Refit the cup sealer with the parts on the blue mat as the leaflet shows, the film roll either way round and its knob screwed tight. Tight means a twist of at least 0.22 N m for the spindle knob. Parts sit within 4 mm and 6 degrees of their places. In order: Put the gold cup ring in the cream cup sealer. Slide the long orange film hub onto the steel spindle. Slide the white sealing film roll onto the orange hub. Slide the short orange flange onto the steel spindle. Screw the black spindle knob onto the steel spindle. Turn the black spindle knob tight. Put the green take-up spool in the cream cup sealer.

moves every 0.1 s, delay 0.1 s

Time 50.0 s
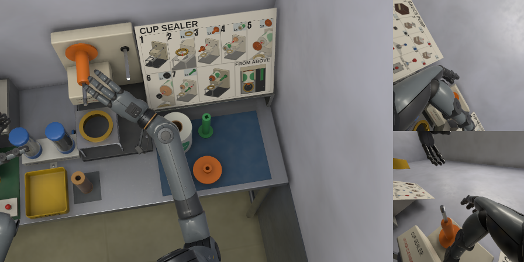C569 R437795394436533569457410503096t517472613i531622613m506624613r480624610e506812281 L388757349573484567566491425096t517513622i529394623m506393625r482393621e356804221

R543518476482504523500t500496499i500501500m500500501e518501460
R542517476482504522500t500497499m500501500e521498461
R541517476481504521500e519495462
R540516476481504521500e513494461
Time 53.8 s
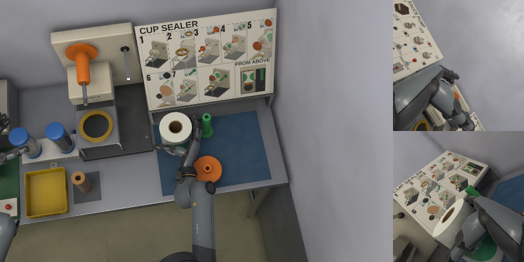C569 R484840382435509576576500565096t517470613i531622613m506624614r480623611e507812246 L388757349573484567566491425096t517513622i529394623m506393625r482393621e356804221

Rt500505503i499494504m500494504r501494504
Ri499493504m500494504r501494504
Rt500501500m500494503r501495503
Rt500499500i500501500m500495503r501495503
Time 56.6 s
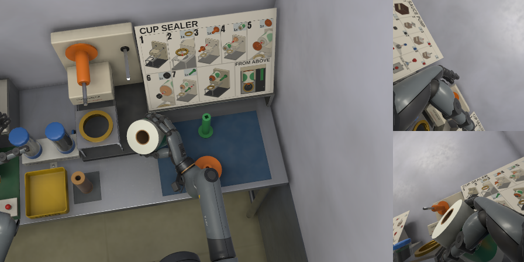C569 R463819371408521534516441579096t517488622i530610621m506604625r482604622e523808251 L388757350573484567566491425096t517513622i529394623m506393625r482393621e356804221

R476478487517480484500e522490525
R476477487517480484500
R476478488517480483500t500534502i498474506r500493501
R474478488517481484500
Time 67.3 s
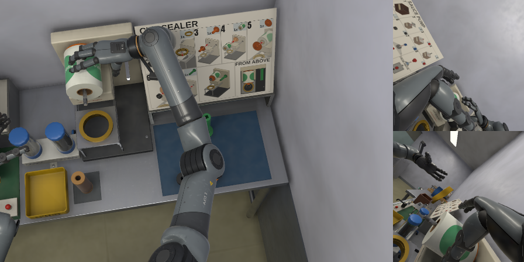C569 R429781407441581498420441487096t517482620i529610622m506611623r486562609e506767332 L388757349573484567566491425096t517513622i529394623m506393625r482393621e356804221

Rm500497501r500489473
hold
Rr500500495
R503500499500501500500t500504501i500496501m500495500
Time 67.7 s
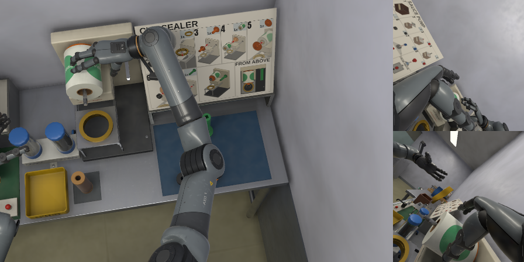C569 R429781407441581498420441487096t517487622i529606623m506607625r487540571e506767332 L388757349573484567566491425096t517513622i529394623m506393625r482393621e356804221

R509499497500502499500t500510502i499491501m500490500
R519500493499504498500t500513502i499489501m500488500
R533502488497507496500t500512501i499488500m500488500
R545506482496511493500i499488500m500488500e551508475
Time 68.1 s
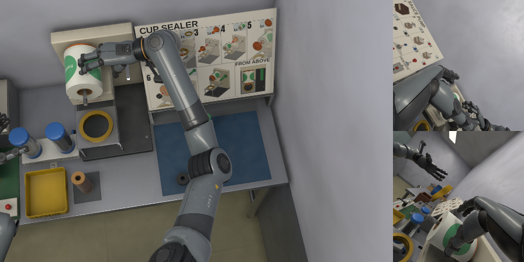C569 R435781405443582499418443491082t517497624i528595625m506596625r487540566e511769330 L387757349573484567566491425096t517513622i529394623m506393625r482393621e356804221

R552511477496513492500i499489500m500488500e559505466
R553518473495514491500i499489500m500488500
R550525471494515490500t500503498i500495500m500495500
R546531470494516489500t500508499i500496500m500496500
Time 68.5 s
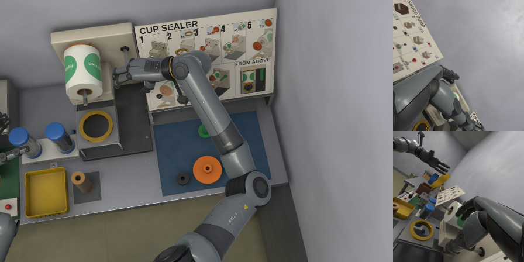C569 R458787395454589505412454512061t517503624i527580625m506581625r487540566e534772317 L388757349573484566566491425096t517513622i529394623m506393625r482393621e355804221

R543536469495516489500t500511500
R542539469495515489500t500506500i500495499m500495499
R540541468495515490500t500501500i500499500m500499500
R539542468494516490500t500501500
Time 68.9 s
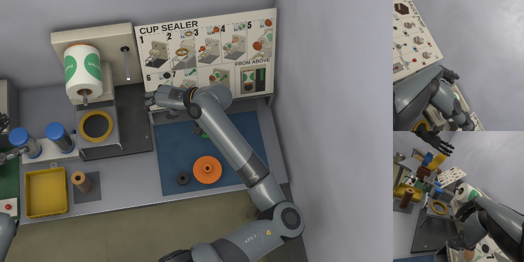C569 R477802382470595507412469536047t517513624i526576624m506577624r487540566e553769296 L388757349573484566566491425096t517513622i529394623m506393625r482393621e355804221

R538543468494516489500t500514498i500495499m500495499r500500499
R538541468495515489500t500501500i500501500m500501500r500500501
R539540466495515489500t500499500r500500501
R539537467495515490500
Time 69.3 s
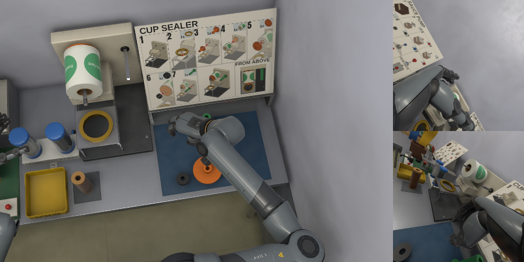C569 R494820369486599505420485558041t517518623i526576624m506576624r487540567e562764278 L388757349573484566566491425096t517513622i529394623m506393625r482393621e355804221

R537532470496514491500i500501500
R531526476497512493500
R521517483498508495500
R512510490498504497500
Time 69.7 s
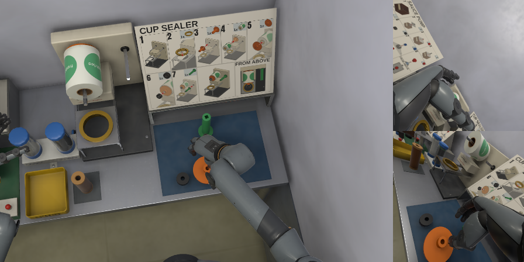C569 R509833357498600501432497573046t517515623i526578625m506578624r487540567e564762262 L388757349573484566566491425096t517513622i529394623m506393625r482393621e355804221

R505504496499502498500
hold
hold
R500504500
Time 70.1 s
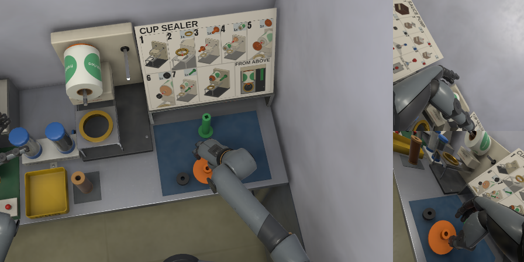C569 R512834355500600501434500575046t517515623i526578625m506578624r487540567e564763259 L388757349573484567566491425096t517513622i529394623m506393625r482393621e356804221

R500508501
R501514501
R501520501500499500500
R501525501
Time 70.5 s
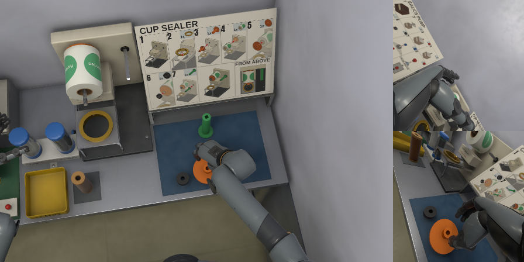C569 R512839355500600500434500575046t517515623i526578625m506578624r487540567e564764260 L388757349573484567566491425096t517513622i529394623m506393625r482393621e356804221

R501526502
R501523501
R501517500
R500510500
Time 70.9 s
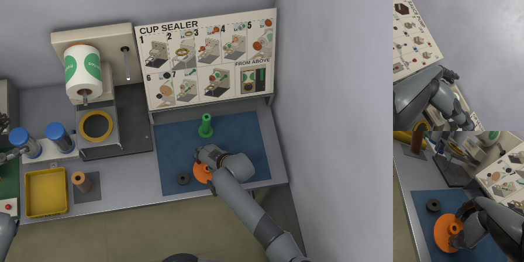C569 R512849356500600500433500574046t517515623i526578625m506578624r487540567e562768262 L388757349573484567566491425096t517513622i529394623m506393625r482393621e356804221

R500506500
hold
hold
hold
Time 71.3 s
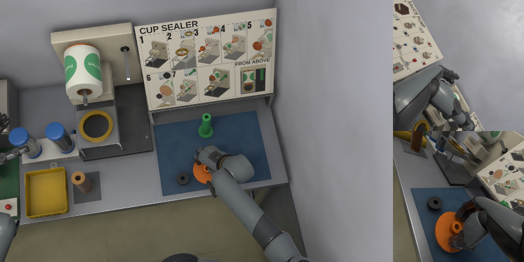C569 R512852356500600500433500574046t517515623i526578625m506578624r487540567e561770263 L388757349573484567566491425096t517513622i529394623m506393625r482393621e356804221

Rt500505500i500495500m500495500
hold
Rt500505500i500495500m500495500
Rt500504500i500495500m500495500
Rt500504500i500495500m500495500
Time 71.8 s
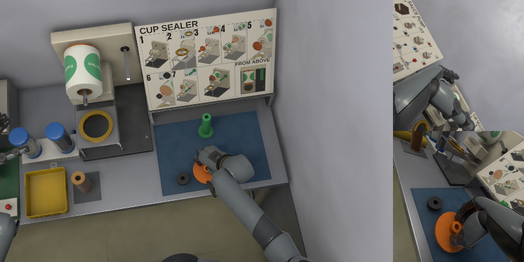C569 R512852356500600500433500574036t517520623i526573625m506573624r487540567e561770263 L388757349573484567566491425096t517513622i529394623m506393625r482393621e356804221

Ri500495500m500495500
Rt500504500i500495500m500495500
Rt500504500i500495500m500495500
Rt500504500i500495500m500495500
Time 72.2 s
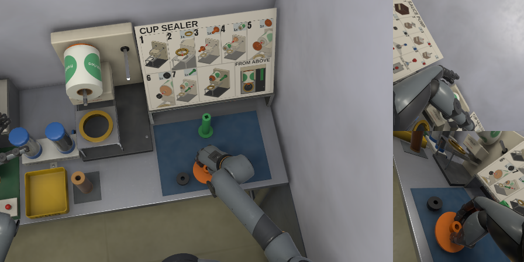C569 R512852356500600500433500574025t517524624i525566625m506566624r487540567e561770263 L388757349573484567566491425096t517513622i529394623m506393625r482393621e356804221

Rt500499500i500499500m500495500
Rm500495500
Ri500501500m500498500
Rt500509498i500496499m500499499r500500499
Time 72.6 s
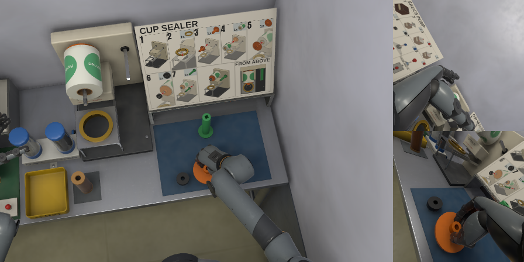C569 R512852356500600500433500574023t517523624i525565625m506561625r487540567e561770263 L388757349573484567566491425096t517513622i529394623m506393625r482393621e356804221

Rt501515497i499493498m500497498r500500497
R500499499t500510499i500495499m500498499
R500496500t501509498i500494498m500496498r500500497
R497491502501499500500t501511498i499493498r500500497
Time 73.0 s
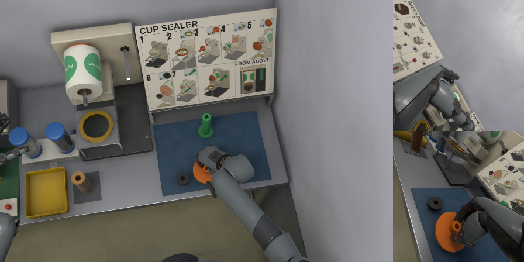C569 R512851355500600500433500574020t516526624i525564625m506561624r487540564e561770263 L388757349573484567566491425096t517513622i529394623m506393625r482393621e356804221

R492486504504498501500t502512497m500495498r500500497
R484482507510496501500r500500497
R474481511517494502500t502513497i499493498r500500497
R465480514522492502500i499492498
